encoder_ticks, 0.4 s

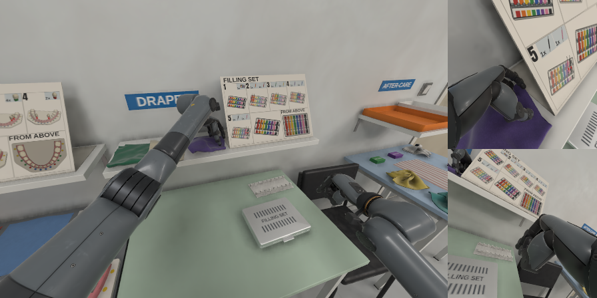R joints -12 49 6 128 31 -37 32, 566 -344 1041, 56 20 -80, 82 -3 57, 0, tips 24 43 81, 23 47 124, 6 44 75, -13 40 67. L joints 82 11 -16 37 43 -72 26, 795 16 1127, -9 -39 -92, -99 12 5, 32, tips 16 -13 124, 26 -79 125, 6 -44 75, -13 -40 67. Torso joints 673. Base. Head 0 30. Camera 140 0 1453, 87 0 -50, 0 -100 0
1910,2600,2117,3507,2405,1623,2415,0,24,43,81,23,47,124,6,44,75,-13,40,67,2979,2170,1868,2470,2535,1231,2342,32,16,-13,124,26,-79,125,6,-44,75,-13,-40,67,673,0,0,2048,2049,2388

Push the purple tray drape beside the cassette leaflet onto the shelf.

1913,2601,2116,3505,2404,1622,2415,0,23,44,81,23,48,124,6,44,75,-13,40,68,3086,2151,1833,2273,2598,1269,2300,32,16,-14,123,26,-79,125,6,-44,76,-13,-40,67,672,0,0,2048,2049,2389
